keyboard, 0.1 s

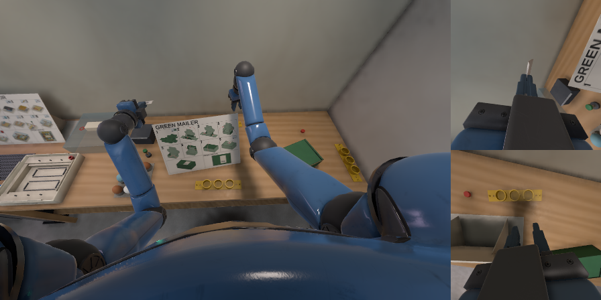R 61 560 619, -6 98 19, 91 -3 41, 30. L -349 435 491, -6 36 93, 6 93 -36, 0. Base. Camera 809, 0 85 53, 100 0 0

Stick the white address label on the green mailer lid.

L> d22 r1 s5 i2 q1 x1
